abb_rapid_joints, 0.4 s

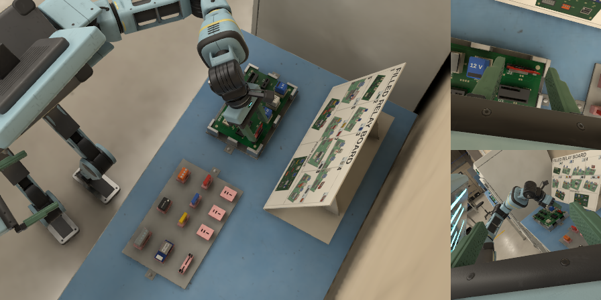R joints 105 31 -8 118 -76 75 24, 416 -124 402, 20 98 -7, 93 -21 -30, 110. L joints 125 66 -78 107 -107 87 53, 577 386 87, 44 10 -89, 22 -98 0, 55. Torso joints 312. Base. Camera 989 -195 1591, -26 29 -92, 74 68 0
T_ROB_R: MoveAbsJ [104.7,31.3,-7.8,117.9,-76.3,74.7,24.2], vmax, fine, tool0;
T_ROB_R: g_MoveTo 110.0;
T_ROB_L: MoveAbsJ [125.3,65.5,-77.5,106.8,-106.6,87.2,52.7], vmax, fine, tool0;
T_ROB_L: g_MoveTo 54.8;
Set_torso [312.5];
Set_base [0.0,0.0,0.0];

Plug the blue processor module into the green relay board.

T_ROB_R: MoveAbsJ [105.3,31.3,-7.8,117.7,-76.2,74.8,24.4], vmax, fine, tool0;
T_ROB_L: MoveAbsJ [128.5,54.4,-77.4,104.3,-103.6,94.5,60.2], vmax, fine, tool0;
T_ROB_L: g_MoveTo 69.8;
Set_torso [310.1];
Set_base [-0.1,0.1,0.0];
